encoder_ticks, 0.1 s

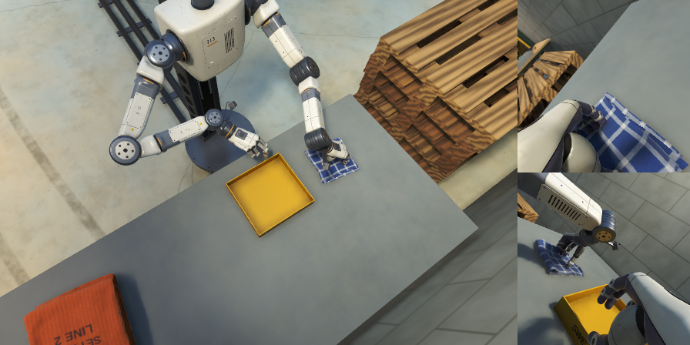R joints 60 60 -91 138 -5 -59 82, 469 -121 898, 43 17 -89, 83 32 47, 41, tips 15 19 124, 24 74 125, 6 75 125, -10 41 66, -21 39 59. L joints 59 3 -57 56 10 -97 92, 692 104 817, 1 0 -100, -58 -82 -1, 70, tips 17 -5 125, 21 -90 125, 5 -89 125, -12 -90 122, -27 -88 110. Torso joints 664. Base. Camera 878 -531 2006, -28 29 -91, 68 73 2
2725,2731,1014,3616,1992,1379,2984,41,15,19,124,24,74,125,6,75,125,-10,41,66,-21,39,59,2721,2087,1397,2683,2163,945,3099,70,17,-5,125,21,-90,125,5,-89,125,-12,-90,122,-27,-88,110,664,0,0,2048

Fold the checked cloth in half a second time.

2726,2731,1014,3616,1993,1379,2983,41,15,18,124,24,75,125,6,75,125,-10,41,66,-21,39,59,2700,2126,1386,2758,2172,966,3044,70,14,-5,124,21,-90,125,4,-89,125,-12,-90,121,-27,-91,109,664,0,0,2048
